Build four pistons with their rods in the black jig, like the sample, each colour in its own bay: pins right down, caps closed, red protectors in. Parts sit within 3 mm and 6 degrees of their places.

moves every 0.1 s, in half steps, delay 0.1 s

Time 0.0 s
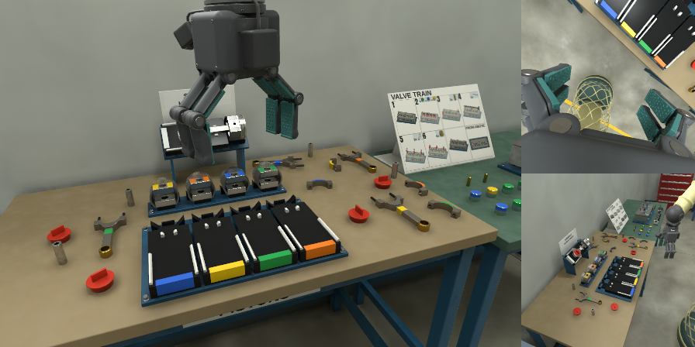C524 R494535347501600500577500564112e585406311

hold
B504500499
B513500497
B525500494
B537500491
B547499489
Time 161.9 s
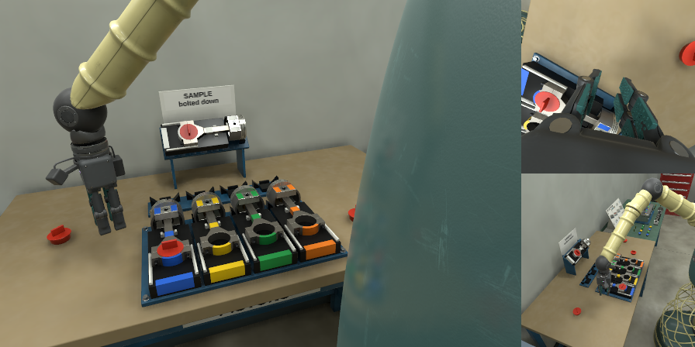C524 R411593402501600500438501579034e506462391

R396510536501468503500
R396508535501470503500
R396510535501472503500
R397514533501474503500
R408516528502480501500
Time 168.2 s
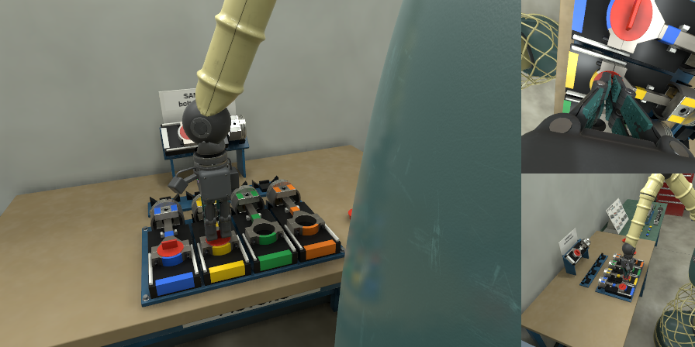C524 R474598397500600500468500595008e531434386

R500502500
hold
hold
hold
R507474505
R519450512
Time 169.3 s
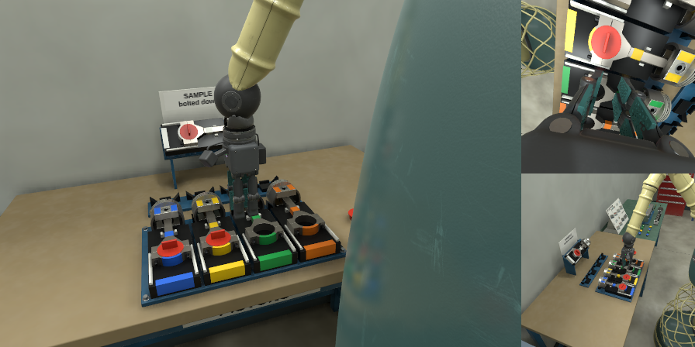C524 R490590409500600500469500595034e549428392

R600506572501502498500e584506542
R599508574503504499500
R598508576
R597508573501502498500
R597508573500504500500
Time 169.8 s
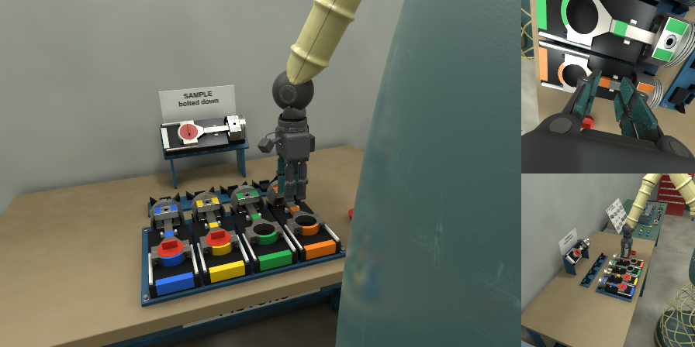C524 R520592432500600500471500596034e578431405

R597508573
R599508574501502498500
R597506573501504498500
R597506573
R597508573e585528514
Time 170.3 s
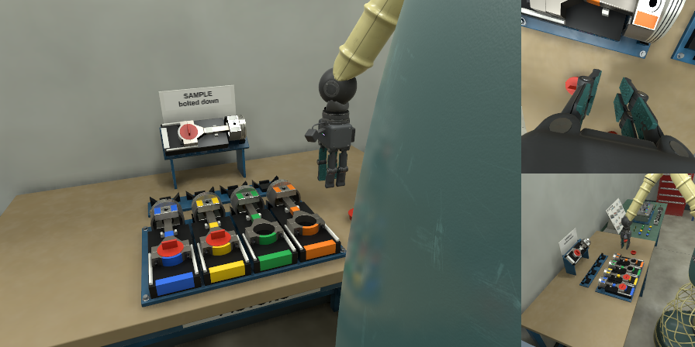C524 R547594452499600499474501597034e604437412

R597508573501502498500e581532513
R598508576e578532511
R595508574503502499500e572534509
R585510566503502499500e562534507
R573512554e547532507
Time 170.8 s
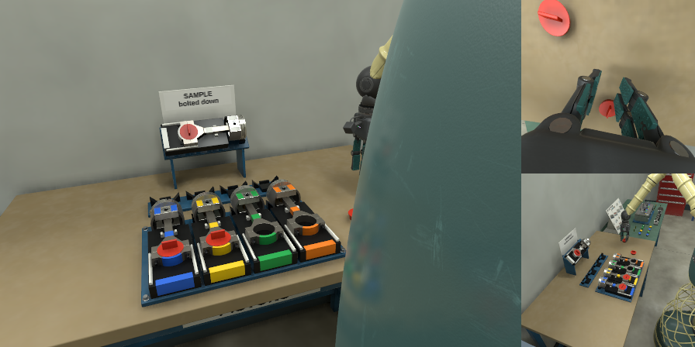C524 R571596471499600499476501597034e623445415

R544514534e525522508
R518514514e503512508
Re494504504
R497500501501502498500
hold
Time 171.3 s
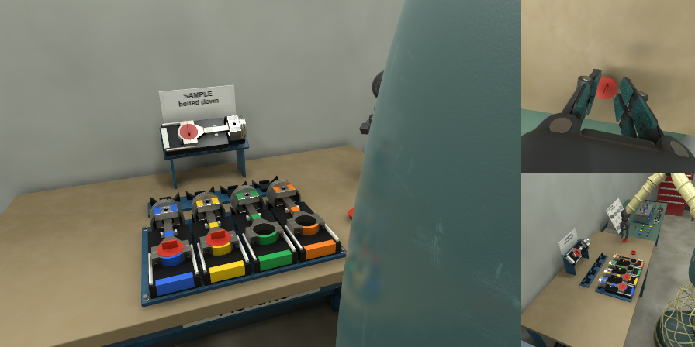C524 R582600479500600500476500597034e630451417

hold
hold
hold
R499498497
hold
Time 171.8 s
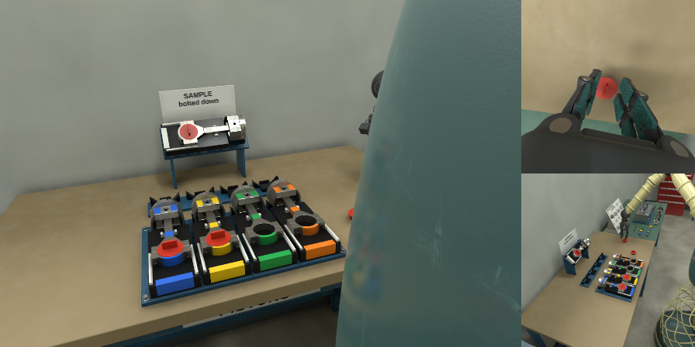C524 R582600480500600500477500597034e630451417

hold
R499498497
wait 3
R512510503
R525522508
R525532508
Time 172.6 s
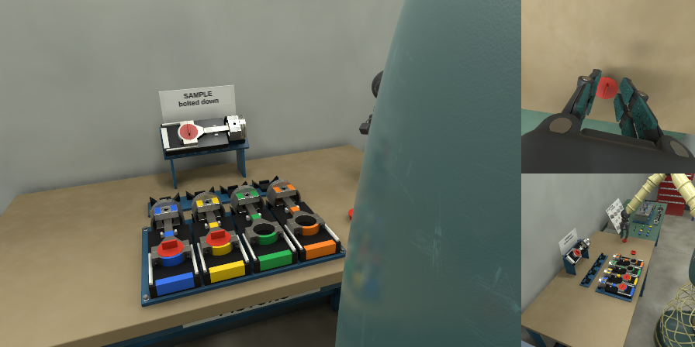C524 R584601480500600500477500597034e631452417

R517536505
R508528501
R501514498
hold
hold
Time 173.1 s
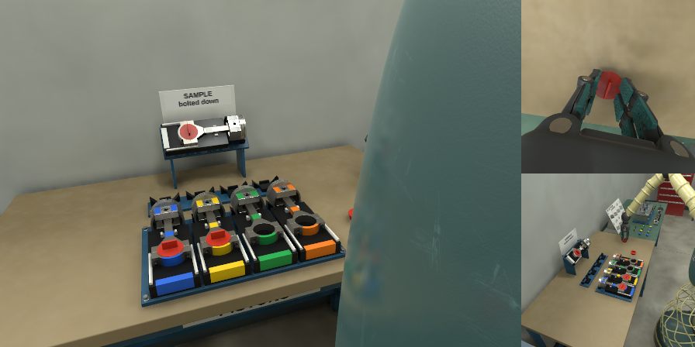C524 R587609481500600499477501597034e631456420

R498500499500500500466
hold
hold
hold
hold
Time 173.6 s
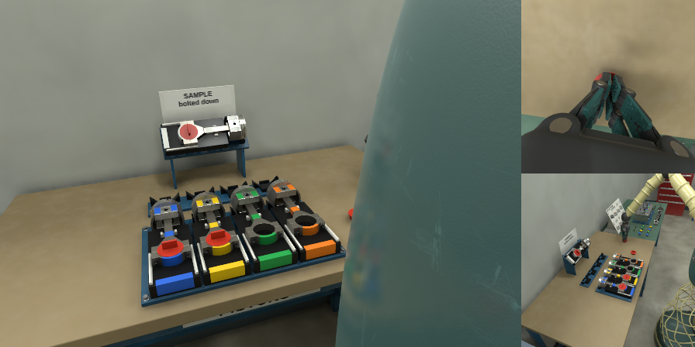C524 R587609481500600499477501597004e631456420

hold
R489480489
R476462475502498501500
R453458452
R435466432e460454481
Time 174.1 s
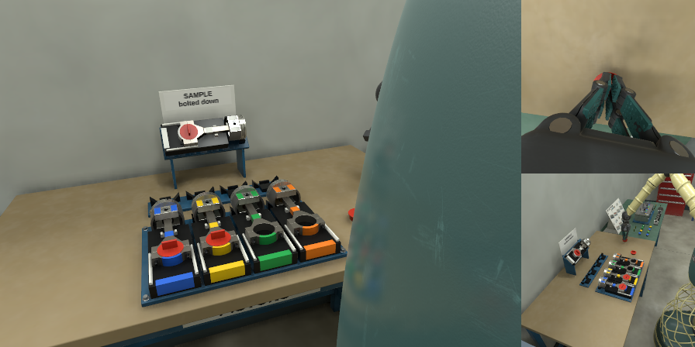C524 R582603475499600501476499597004e628450417

R427474426499498497500
R425478425498496499500
R425482425
R428484424499496502500
R426484423
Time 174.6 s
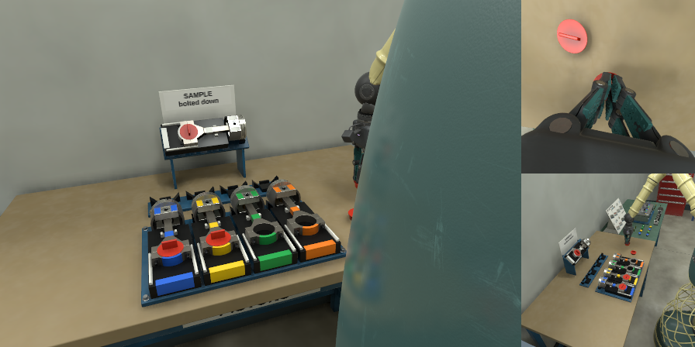C524 R562597455500600501473499596004e610437411

R423484424498496499500
R425484425e437472480
R425484425499498502500
R428484424499496502500
R428486424
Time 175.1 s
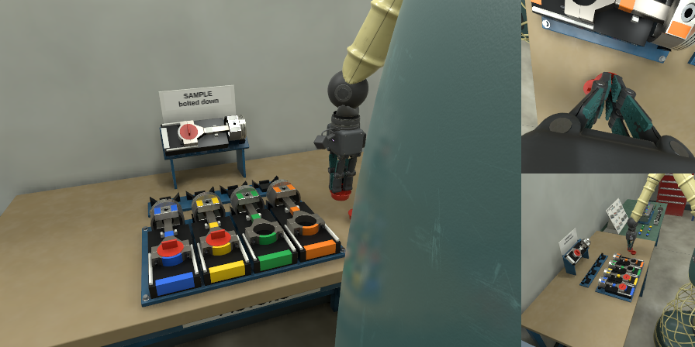C524 R544593436500600501471499596004e594430406

R425486425497498501500
R424486427499496502500
R434492431
R442496441
R464504463
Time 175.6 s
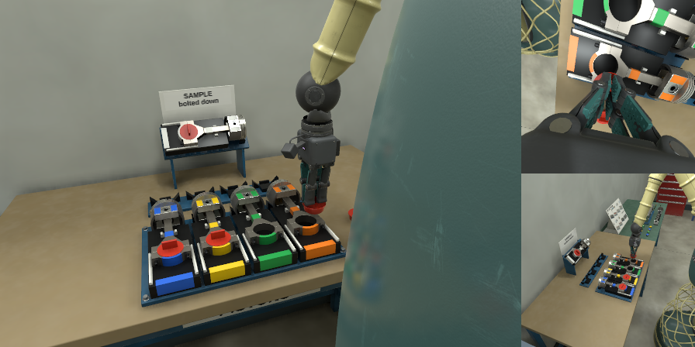C524 R525590416500600501469499595004e573423396

R484508487
R496508498
hold
hold
R498498499
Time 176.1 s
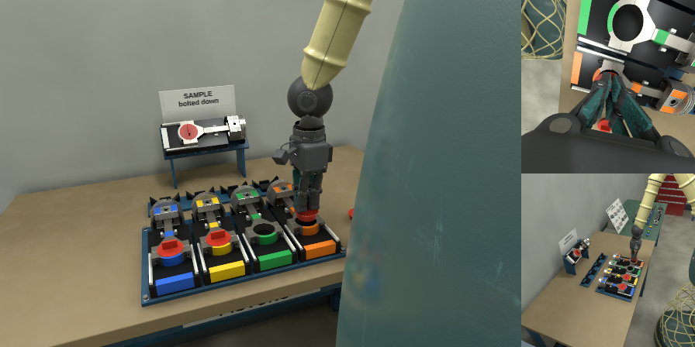C524 R522592412500600500469500595004e567423394

hold
hold
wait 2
R500500500
hold
hold
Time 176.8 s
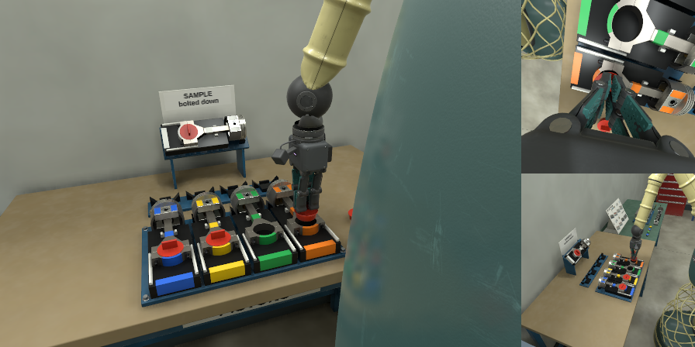C524 R522592412500600500469500595004e567423394

R500500500
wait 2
R500514500
R500526500
R498528499
R498524499
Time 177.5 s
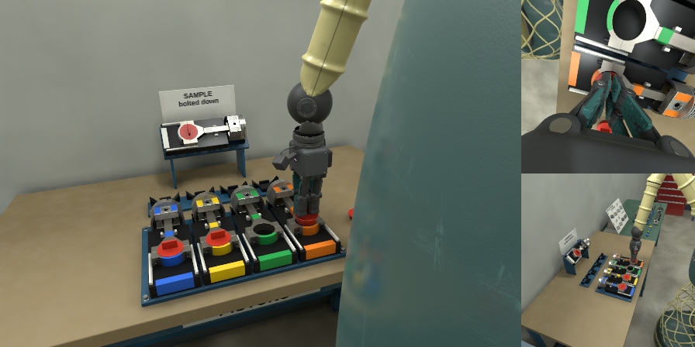C524 R522595413500600500469500595004e564425395

R501514498
R501504498500500500518
hold
hold
hold
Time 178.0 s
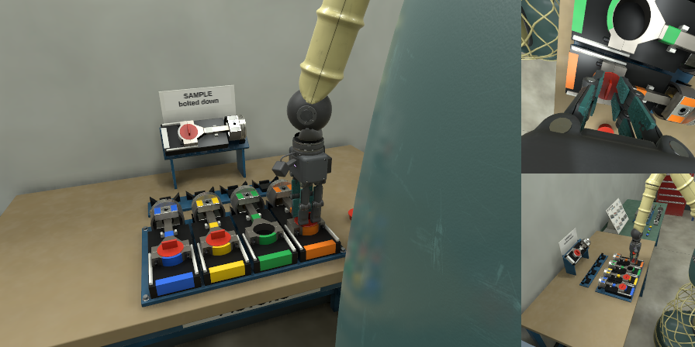C524 R522598412500600500469500595024e560427396

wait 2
R503478503
R511460509500506500500
R534468523500528500500
R551486539500548500510
R554498547498560499500
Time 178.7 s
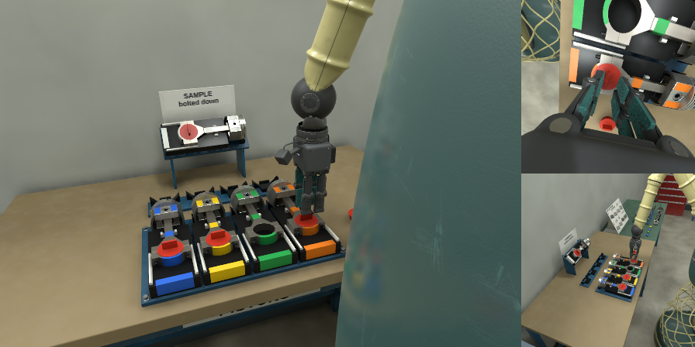C524 R525592415500600500478500597024e568423395

R551500543498564499500
R551500539500566500500
R548500535500566500500
R545502536501566498500
R546504539501566498500
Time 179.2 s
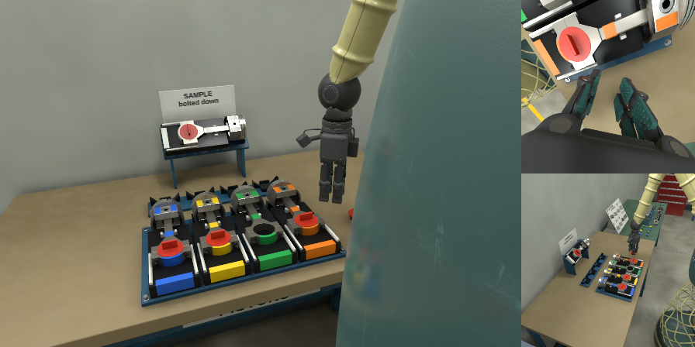C524 R541592428499600499544501590034e574423396

R550508541500566500500
R552512541500564500500
R547522537501552498500
R537530531501538498500
R519526517500520500500
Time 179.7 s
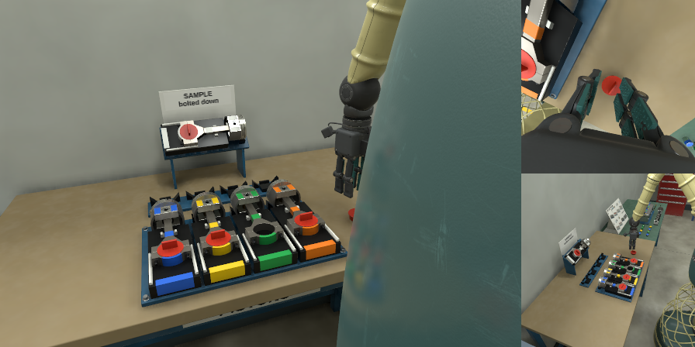C524 R553595438500600500583500555034e575426399

R507518505
R501508498
R499502497
R498500499
hold
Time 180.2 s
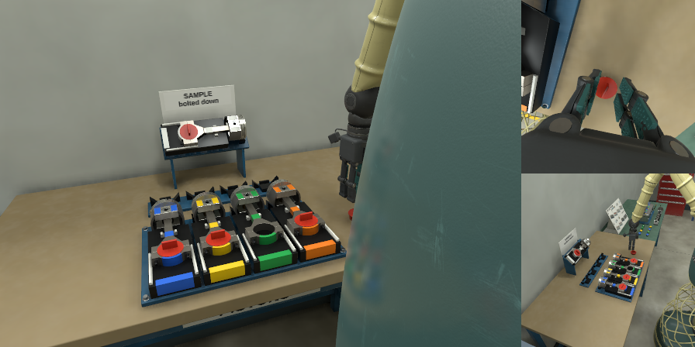C524 R556600440500600500588501548034e575429403

hold
hold
R505508489501510498500
R510520480500520500500
R512530477500522500500
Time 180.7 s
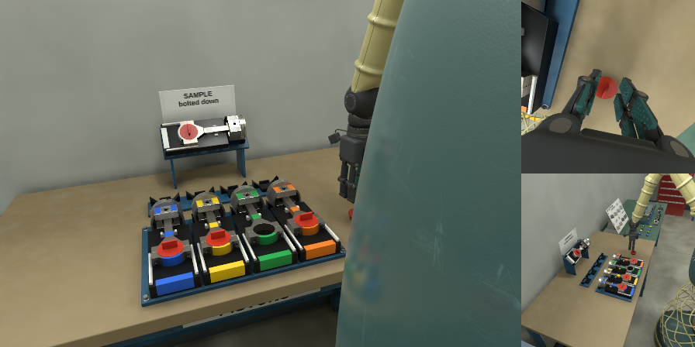C524 R556601440500600500589500545034e574429403

R512534481500518500500
R507528488500510500500
R502520496
R498510499
hold
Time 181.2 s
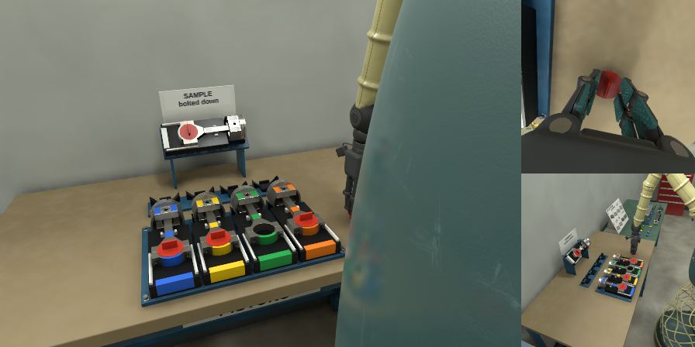C524 R558609436500600500594500533034e570434407

hold
R501498498500500500466
hold
R500500500
hold
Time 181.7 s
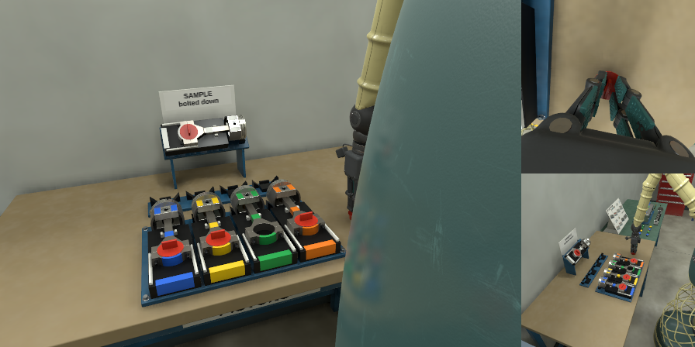C524 R558609436500600500594500533004e571434407

hold
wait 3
R496474498500498500500
R489448495500492500500
R474434485500480500500
R456434475500466500500
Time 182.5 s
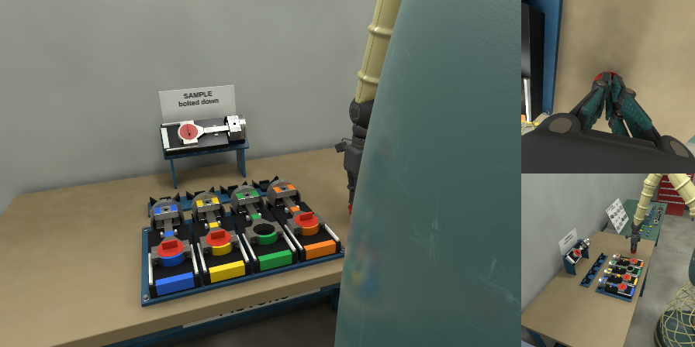C524 R557603435500600500593500536004e572430403

R441444471501454498500
R435456468501450498500e497470462
R433466468500448500500e502480475
R433472468499444502500e500486480
R432480465497444501500
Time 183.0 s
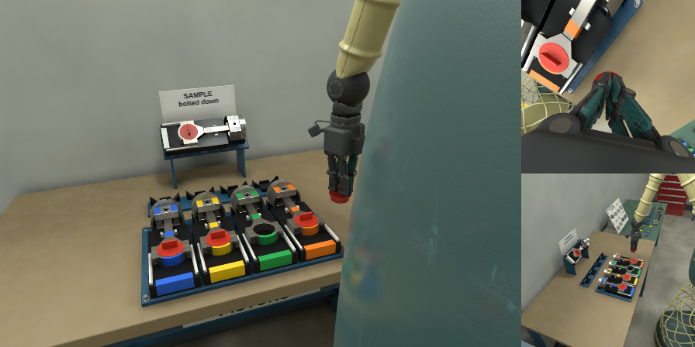C524 R540588426501600501566499575004e570419390

R432486467500444500500
R432490467500442500500
R430494464499442502500
R430500464499444502500
R428504465499446502500
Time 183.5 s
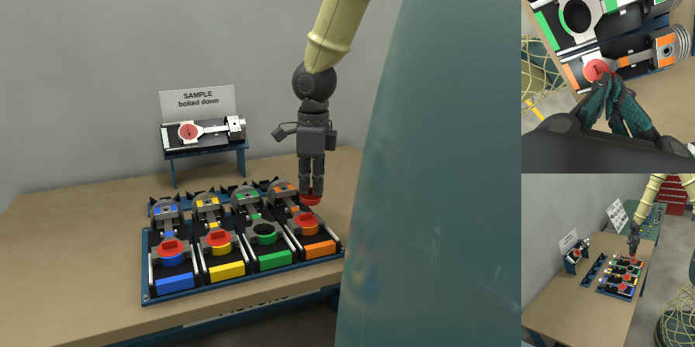C524 R523585418501600500522500598004e566419388

R424510464500450500500
R425514462500452500500
R430518464499460502500
R439518470499470502500
R462518482499484502500
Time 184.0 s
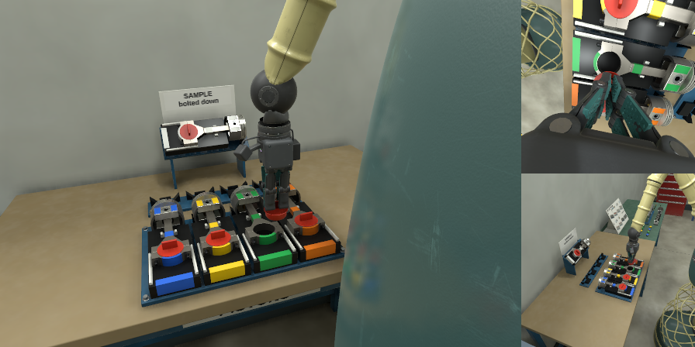C524 R503589408501600500476500597004e555423390

R485516494499494502500
R496508498
hold
hold
hold
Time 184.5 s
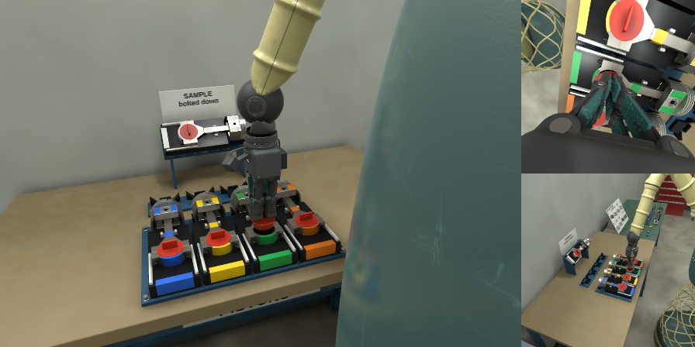C524 R498592405500600500468500595004e551426391

R503514499
R503528499501502498500
R500530500
R498522499
R501514498
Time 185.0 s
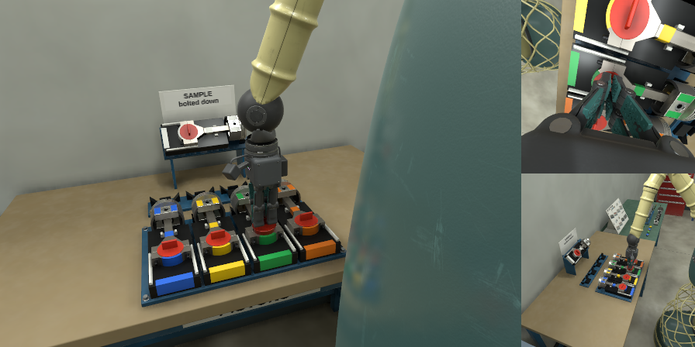C524 R498597405501600500469500595004e545429392

R502506501499500502518
hold
hold
hold
hold
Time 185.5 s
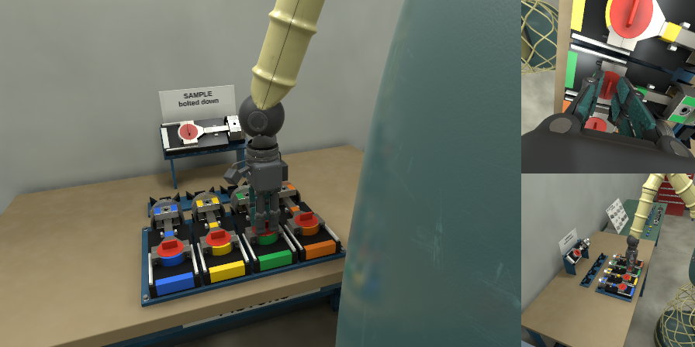C524 R498599405500600500469500595024e545430392

hold
R501474498
R498448495500500500540
R495428485500500500540
R491420475500500500540
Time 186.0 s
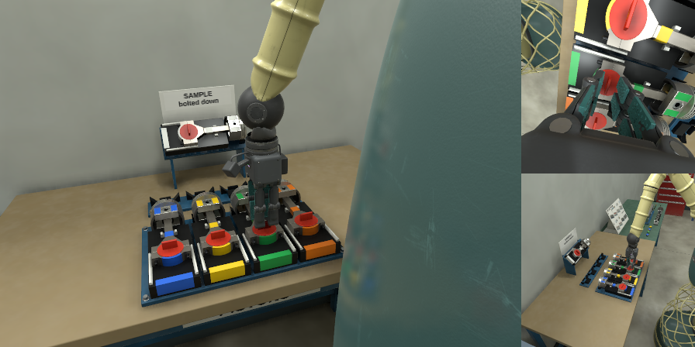C524 R498591404500600500469500595036e553424389

R486426461501500498523e542458461
R482438449e527464461
R483458458e515476469
R490476472e508486482
R495492487e505494493
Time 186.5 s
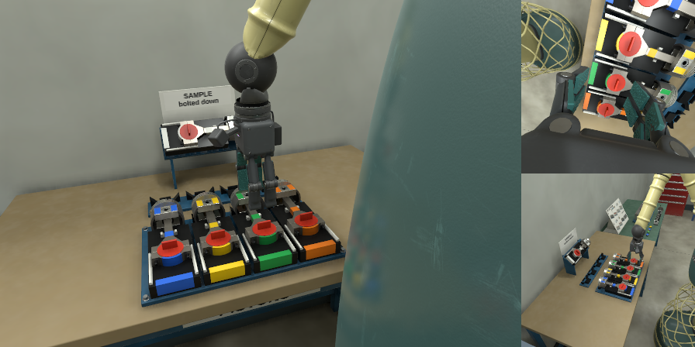C524 R494574394500600501469499595070e559415379

R497498497e502498501
Re503500503
hold
R501500498
hold
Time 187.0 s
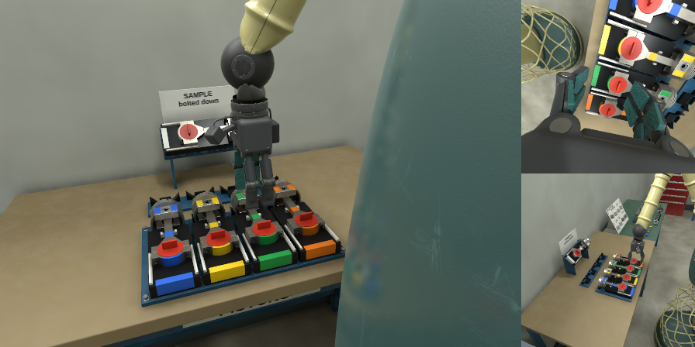C524 R494574393500600500469500595070e560415379

hold
hold
hold
hold
hold
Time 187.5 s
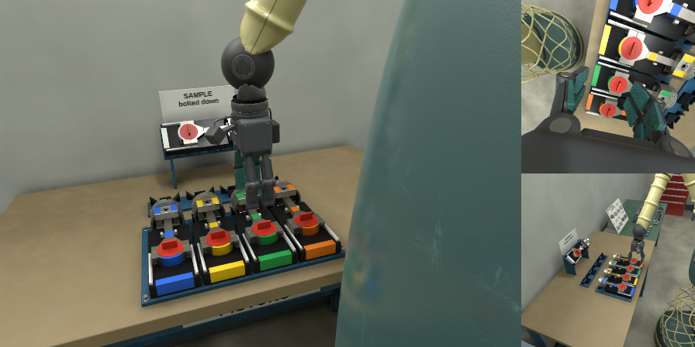C524 R494574393500600500469500595070e560415379

done
